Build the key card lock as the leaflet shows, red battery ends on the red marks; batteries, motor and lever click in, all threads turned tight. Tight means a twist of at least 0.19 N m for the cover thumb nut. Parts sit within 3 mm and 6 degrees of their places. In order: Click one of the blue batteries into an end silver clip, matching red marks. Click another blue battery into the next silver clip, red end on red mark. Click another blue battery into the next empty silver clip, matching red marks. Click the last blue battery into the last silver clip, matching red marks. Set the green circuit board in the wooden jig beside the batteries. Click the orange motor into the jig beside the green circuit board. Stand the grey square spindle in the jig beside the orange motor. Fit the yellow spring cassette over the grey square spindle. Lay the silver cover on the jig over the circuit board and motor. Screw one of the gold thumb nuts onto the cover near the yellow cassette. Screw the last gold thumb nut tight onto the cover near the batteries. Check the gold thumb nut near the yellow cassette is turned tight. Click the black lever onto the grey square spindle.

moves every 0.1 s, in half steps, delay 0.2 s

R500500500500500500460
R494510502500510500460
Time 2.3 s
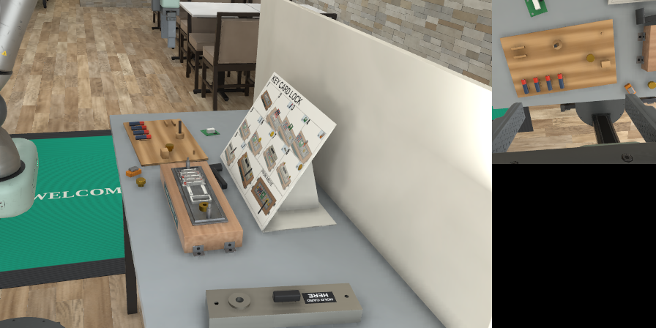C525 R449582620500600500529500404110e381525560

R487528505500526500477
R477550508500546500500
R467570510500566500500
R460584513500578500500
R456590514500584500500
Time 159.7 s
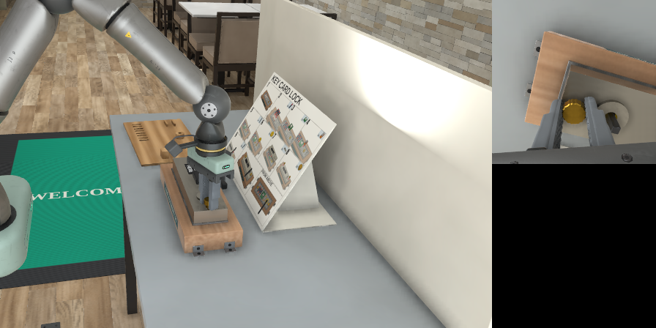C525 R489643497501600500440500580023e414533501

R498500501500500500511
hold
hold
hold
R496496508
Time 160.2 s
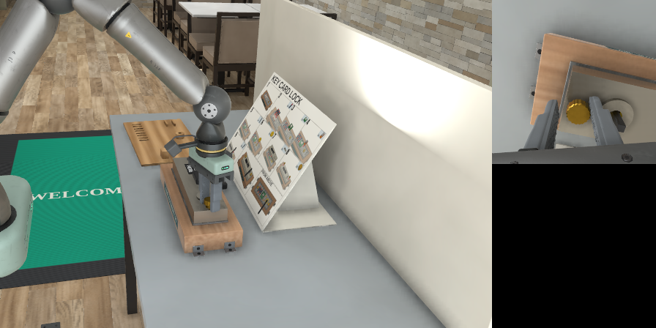C525 R489643496502600500443501582033e414533501

R495474510
R494446517503492501500
R489408540504474501500
R481410554501454502508
R473436584500432500500
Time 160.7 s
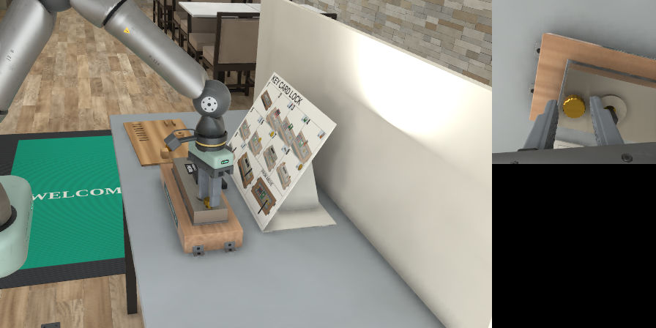C525 R489637498502600500441501581034e411531501

R464464607500416500500
R463486616498408501500
R463496616500406500500
R461500616500408500500
R461500616500408500500
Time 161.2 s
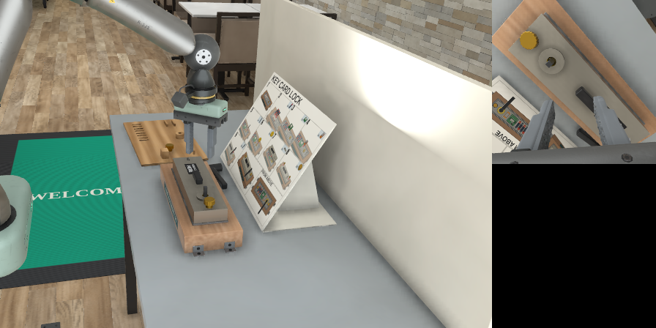C525 R480622525501600500402501517042e399526503

R462502618500406500500
R461502616500408500500
R461500614500408500500e518514525
R461500616501408502500
R465500615501408502500
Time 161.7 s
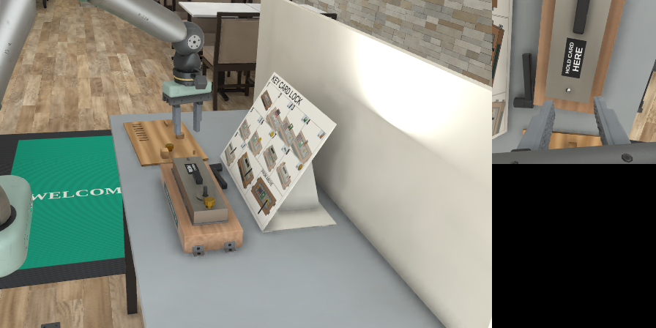C525 R468622558501600501426501433042e401528510

R461502616500408500500
R461504616500408500500
R463514614500410500500
R466544604500418500500
R470574588502430499500
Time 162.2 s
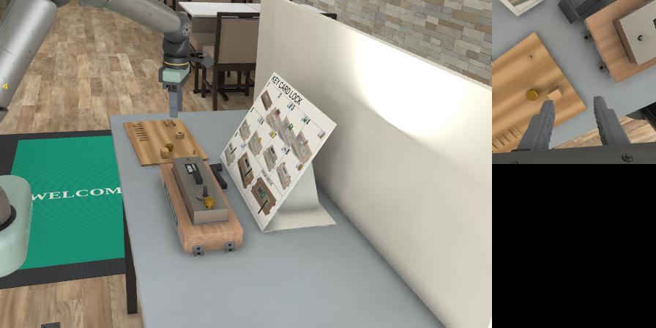C525 R458623590500600500506500400042e408536523

R481596558502452499500
R488602532500472500500
R497582514500488500500
R499554504
R499524498
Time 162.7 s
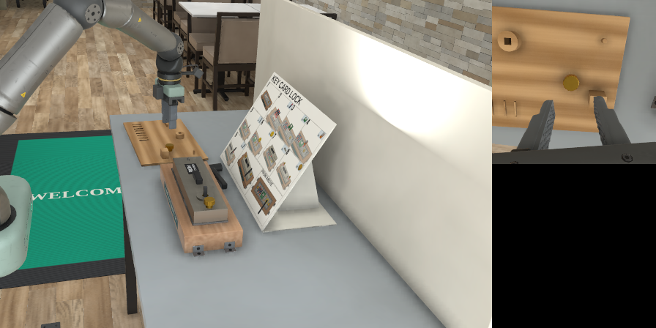C525 R452643608500600500552500414042e414547534

hold
hold
hold
R503518501
R505538502
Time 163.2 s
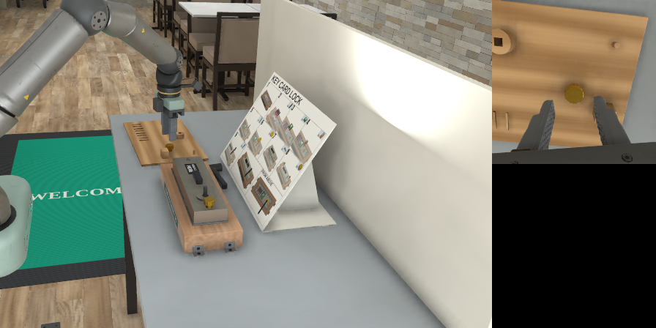C525 R452650608500600500553500415042e416550536

R505542502
R502534499
R499520498
hold
hold
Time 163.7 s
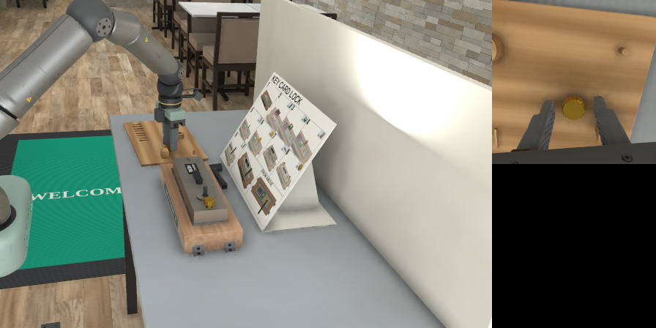C525 R452659608500600500553500415042e418554538

R500500500500500500460
R500500500500500500460
R500500500500500500476
hold
hold
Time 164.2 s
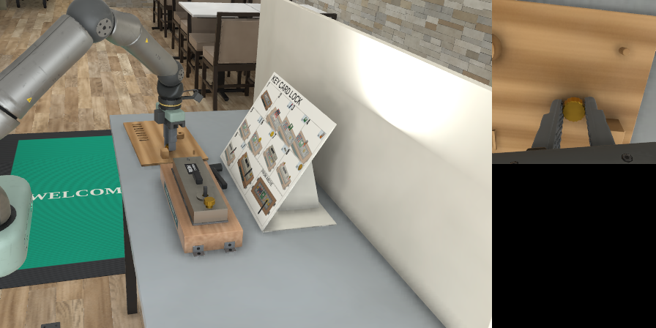C525 R452659608500600500553500415023e418554539

hold
R501476497500496500500
R504450492500486500500
R511442471500456500500
R518448449500426500500
R522462437500412500500
R521474435498406501500e523480434
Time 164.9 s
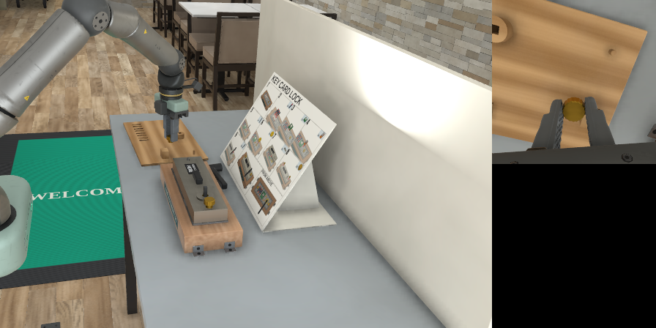C525 R455648602500600500577500436023e418547530

R524482436498406501500
R525482435500406500500
R522482437500406500500
R521484435498406501500
R524484436498406501500
